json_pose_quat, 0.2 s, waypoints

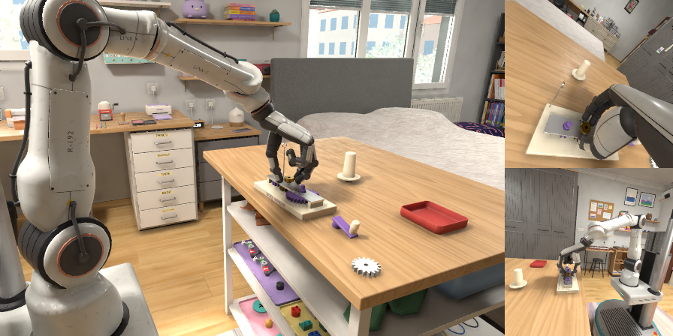R 617 132 66, -1 -1 -100, 94 -34 -1, 31, tips 21 40 176, 34 93 178, 9 91 177, -14 57 94, -30 55 84. Base. Camera 89 -617 393, 46 83 -32, 88 -48 0
{"arm": {"position": [0.617, 0.132, 0.066], "rotation": [0.000, -0.819, -0.574, 0.005], "gripper": 0.031, "thumb": [0.021, 0.040, 0.176], "index": [0.034, 0.093, 0.178], "middle": [0.009, 0.091, 0.177], "ring": [-0.014, 0.057, 0.094], "little": [-0.030, 0.055, 0.084]}, "base": [0.000, 0.000, 0.000]}

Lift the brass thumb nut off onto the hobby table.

{"arm": {"position": [0.618, 0.132, 0.067], "rotation": [-0.005, -0.901, -0.434, 0.005], "gripper": 0.032, "thumb": [0.021, 0.040, 0.177], "index": [0.034, 0.092, 0.177], "middle": [0.009, 0.093, 0.178], "ring": [-0.014, 0.058, 0.093]}, "base": [0.001, 0.000, 0.000]}
